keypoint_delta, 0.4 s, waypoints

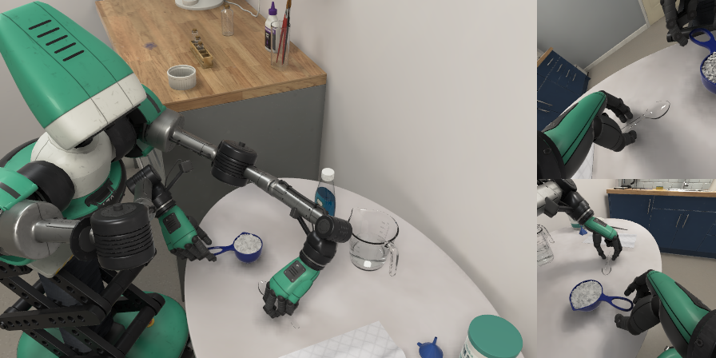R -131 884 876, 54 82 17, 28 1 -96, 24, tips 15 20 124, 15 75 126, 6 43 74, -10 40 66, -22 39 60. L 40 919 739, -3 100 4, 83 0 56, 22, tips 15 -28 124, 24 -65 126, 6 -66 125, -10 -40 66, -22 -39 60. Camera 1687, 1 61 79, 100 -1 0

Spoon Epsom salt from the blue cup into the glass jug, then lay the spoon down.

R500500500502501495499501504t500500500i500500500m500500500r500500500l500500500 L500506500504499503496499498t500500500i500500500m500500500r499500500l500500500
